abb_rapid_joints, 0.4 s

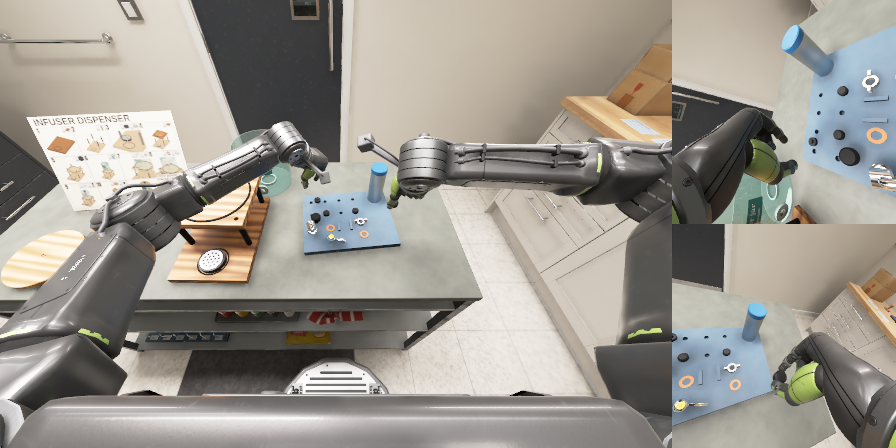R joints 97 40 -98 119 55 -91 117, 488 -144 204, 9 14 -99, 83 -55 0, 8, tips 16 29 124, 15 61 126, 6 45 63, -10 43 56, -22 41 51. L joints 72 23 -72 79 48 -66 11, 626 76 145, 17 26 -95, -77 64 4, 17, tips 15 -24 125, 15 -70 126, 6 -44 74, -10 -40 66, -22 -39 59. Torso joints 459. Base. Head 0 52. Camera 100 0 601, 62 0 -78, 0 -100 0
T_ROB_R: MoveAbsJ [97.0,40.1,-98.4,119.3,55.3,-90.9,117.2], vmax, fine, tool0;
T_ROB_R: g_MoveTo 8.2;
T_ROB_R: Set_thumb [16.5,29.4,124.3];
T_ROB_R: Set_index [15.4,60.5,125.8];
T_ROB_R: Set_middle [6.4,44.7,62.7];
T_ROB_R: Set_ring [-10.3,43.3,55.8];
T_ROB_R: Set_little [-21.9,41.5,50.9];
T_ROB_L: MoveAbsJ [72.3,22.7,-72.5,79.4,47.6,-66.2,10.9], vmax, fine, tool0;
T_ROB_L: g_MoveTo 17.4;
T_ROB_L: Set_thumb [15.0,-24.4,124.6];
T_ROB_L: Set_index [15.3,-69.8,126.1];
T_ROB_L: Set_middle [6.0,-43.9,74.3];
T_ROB_L: Set_ring [-10.1,-40.4,65.7];
T_ROB_L: Set_little [-21.6,-38.9,59.3];
Set_torso [458.8];
Set_base [0.0,0.0,0.0];
Set_head [0.0,51.5];

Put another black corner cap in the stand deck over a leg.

T_ROB_R: MoveAbsJ [99.4,54.2,-100.1,123.0,55.0,-85.3,108.3], vmax, fine, tool0;
T_ROB_R: g_MoveTo 0.0;
T_ROB_R: Set_thumb [17.6,40.2,121.4];
T_ROB_R: Set_index [17.0,50.2,122.7];
T_ROB_R: Set_middle [6.3,44.2,63.5];
T_ROB_R: Set_ring [-10.5,42.7,56.0];
T_ROB_R: Set_little [-21.4,41.0,51.3];
T_ROB_L: MoveAbsJ [69.1,9.0,-85.6,67.5,17.1,-71.3,27.0], vmax, fine, tool0;
T_ROB_L: g_MoveTo 22.1;
T_ROB_L: Set_thumb [15.0,-22.1,124.5];
T_ROB_L: Set_index [15.1,-73.3,126.0];
T_ROB_L: Set_middle [5.9,-43.8,73.9];
T_ROB_L: Set_little [-21.3,-39.0,59.4];
Set_torso [457.8];
Set_base [0.0,0.1,0.0];
